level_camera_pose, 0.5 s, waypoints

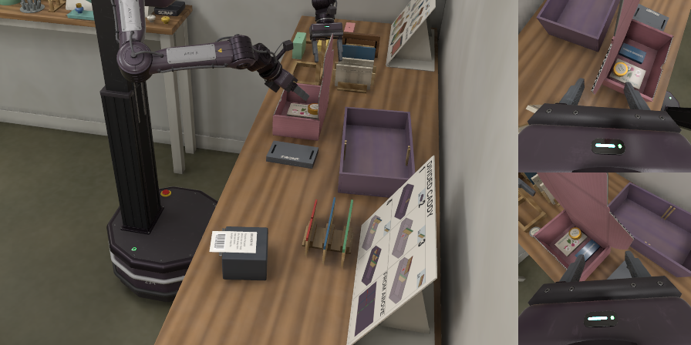R 118 922 1660, 60 72 35, 54 -4 -84, 75. L 245 955 1955, 8 77 -64, -99 0 -12, 75. Base. Camera 1984, 0 60 80, 100 0 0
R530730665560572535554496416075 L561739739508577436401500488075 B500500500

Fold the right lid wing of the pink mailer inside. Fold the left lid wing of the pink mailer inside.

R537728655538576552581499442075
